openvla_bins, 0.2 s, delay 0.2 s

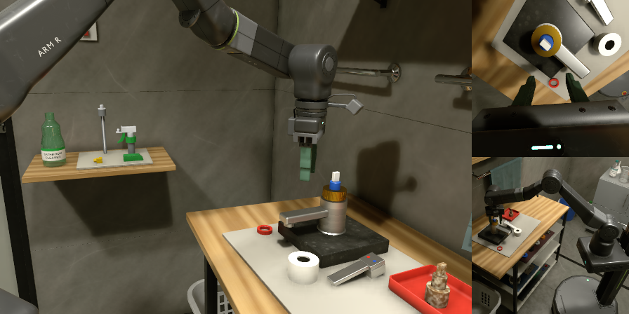R 154 30 824, -1 96 27, -35 25 -90, 51. Camera 410, 1 -96 -26

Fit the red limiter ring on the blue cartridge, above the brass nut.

106 154 143 129 78 114 119
